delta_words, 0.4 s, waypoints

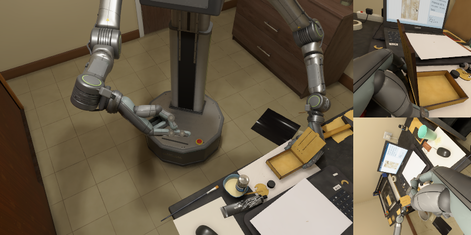R 0 578 485, 93 0 37, 25 72 -64, 0, tips 39 92 113, 34 127 147, 6 48 76, -12 44 70, -26 44 65. L 504 997 576, -63 69 -35, -49 0 87, 61, tips 20 -2 149, 19 -103 149, 6 -58 129, -12 -50 67, -26 -49 61. Camera 1020, -1 78 62, 100 1 0

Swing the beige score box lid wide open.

R right 0t500500500i500506497m500500500r500500500l500500500 L right 1 down 6 tipaway 0 close 15t500454494i503545491m500493507r500500500l500500500
